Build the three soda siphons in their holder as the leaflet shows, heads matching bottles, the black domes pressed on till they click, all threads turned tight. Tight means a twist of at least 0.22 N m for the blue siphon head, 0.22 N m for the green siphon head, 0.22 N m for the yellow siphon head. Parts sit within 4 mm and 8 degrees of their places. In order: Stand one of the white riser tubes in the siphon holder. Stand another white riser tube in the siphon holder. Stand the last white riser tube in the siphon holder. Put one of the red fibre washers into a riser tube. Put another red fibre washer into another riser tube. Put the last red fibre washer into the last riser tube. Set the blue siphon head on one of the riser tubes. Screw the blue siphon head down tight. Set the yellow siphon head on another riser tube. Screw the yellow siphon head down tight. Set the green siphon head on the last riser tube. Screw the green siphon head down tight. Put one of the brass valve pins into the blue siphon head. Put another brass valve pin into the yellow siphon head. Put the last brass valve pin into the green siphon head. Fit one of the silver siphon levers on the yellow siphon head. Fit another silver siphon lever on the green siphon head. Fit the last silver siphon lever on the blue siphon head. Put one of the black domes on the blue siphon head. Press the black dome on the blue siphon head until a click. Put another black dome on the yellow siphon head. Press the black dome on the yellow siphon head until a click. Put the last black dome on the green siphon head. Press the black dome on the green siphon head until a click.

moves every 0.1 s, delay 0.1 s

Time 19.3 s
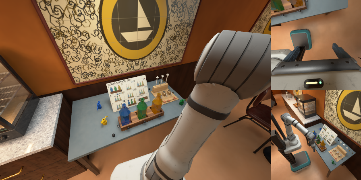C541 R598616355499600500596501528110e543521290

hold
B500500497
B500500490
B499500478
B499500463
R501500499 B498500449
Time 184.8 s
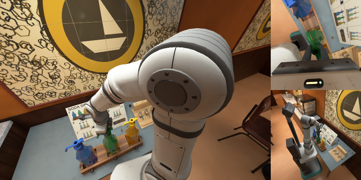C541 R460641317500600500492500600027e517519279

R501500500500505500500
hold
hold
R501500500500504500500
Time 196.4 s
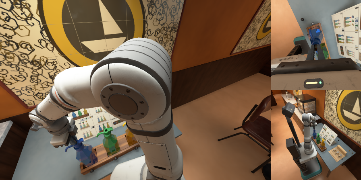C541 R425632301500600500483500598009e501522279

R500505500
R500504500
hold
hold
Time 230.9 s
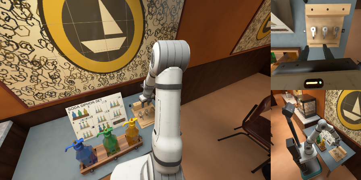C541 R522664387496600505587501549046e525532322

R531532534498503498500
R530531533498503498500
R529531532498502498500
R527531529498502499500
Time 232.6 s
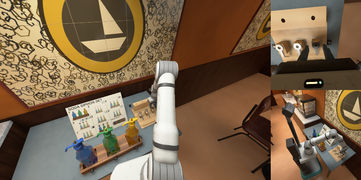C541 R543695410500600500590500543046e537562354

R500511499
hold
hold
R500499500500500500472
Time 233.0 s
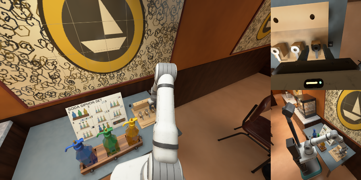C541 R543700410500600500591500542046e537565356

hold
hold
hold
hold
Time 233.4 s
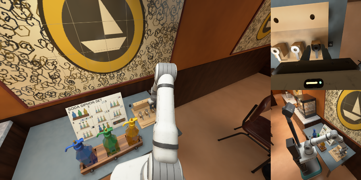C541 R543700410500600500591500542030e537565356

hold
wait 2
R500493500
R500484499
R498473496500499500500
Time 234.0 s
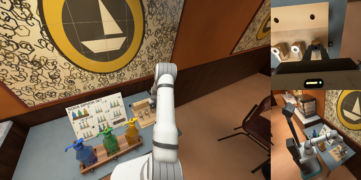C541 R543699410500600500591500542027e537565355

R495465492499496500500
R490459485500490500500
R485457476500484500500
R483456472500481500500
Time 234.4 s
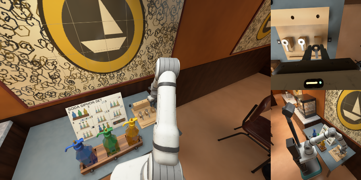C541 R541688407500600500589500546027e535554348

R482456471499481499500
R482457471499481499500
R481457471499480500500
R481456470499480500500
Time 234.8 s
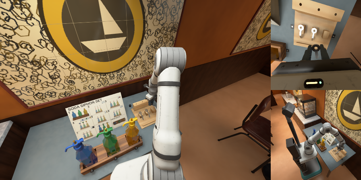C541 R533667394500600501571499571027e530539332

R482456471500481500500
R482457471500481500500
R482457471499481500500
R481457471499481500500
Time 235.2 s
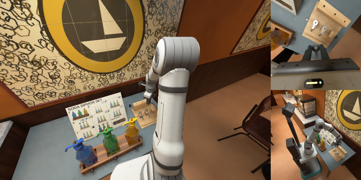C541 R526649382500600501548499588027e527527313

R481458470499480500500
R480461469499480500500
R479466467500481500500
R477473464500481500500
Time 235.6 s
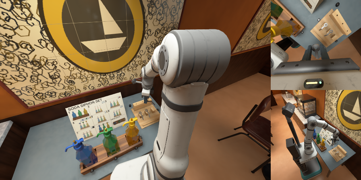C541 R517631369500600500521500598027e525521292

R476480461499481500500
R473487459499481500500
R472493458499481501500
R472497458499482501500
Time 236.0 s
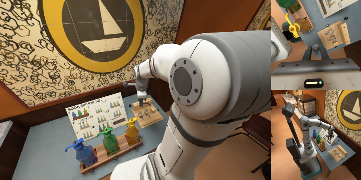C541 R507622353501600500493500600027e527518274

R474500460500483500500
R480504469500486500500
R486508478499490501500
R491513488499495501500
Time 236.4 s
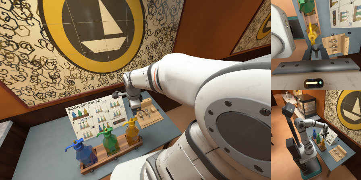C541 R497622337501600501468499595027e531519262

R495515495
R498511499
R499505500
hold
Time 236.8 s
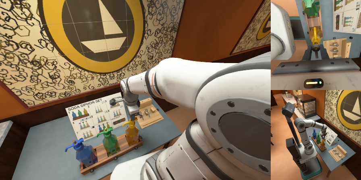C541 R495627333500600500464500593027e531519263

hold
R500500500
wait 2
R500500500
R500502500500499500500
R500504500
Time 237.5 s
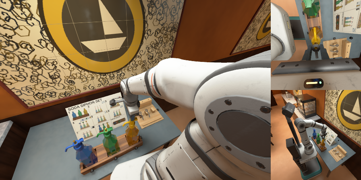C541 R495628333500600500464500593027e531519264

R500505500
R500505500
R500505500
R500505500
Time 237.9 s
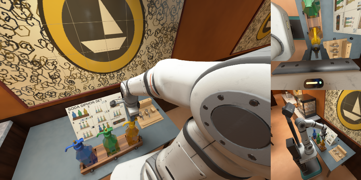C541 R495630333500600500464500593027e531519265

R500505500
R500505500
R500505500
R500505500
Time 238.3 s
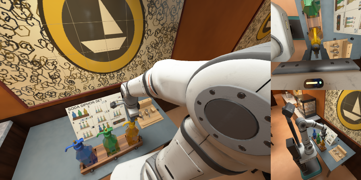C541 R495632333500600500464500593027e530519266

R500506500
R500506500
R500505500
R500504500
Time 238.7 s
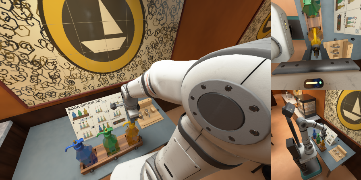C541 R495634333500600500464500593027e529518268

hold
hold
R500500500
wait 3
R500500500500500500515
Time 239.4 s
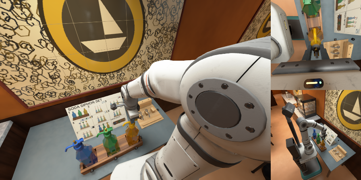C541 R495635333500600500464500593027e529518269

hold
hold
hold
hold
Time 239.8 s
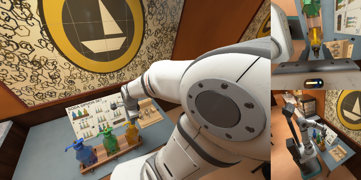C541 R495635333500600500464500593042e529518269

R500494500
R500487500500500500504
R503479505500503500500
R506474512500507500500
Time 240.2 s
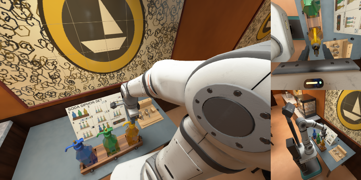C541 R495631334500600500464500593046e530519267

R510471520500512500500
R513471526500515500500
R514479528500516500500
R513490526500516499500
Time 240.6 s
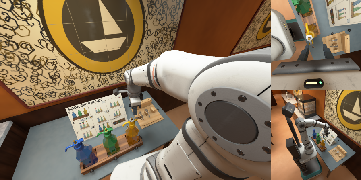C541 R499620343499600500481500598046e530519265

R512504525500516499500
R512515526500516500500
R513527529500517500500
R514536530500518500500
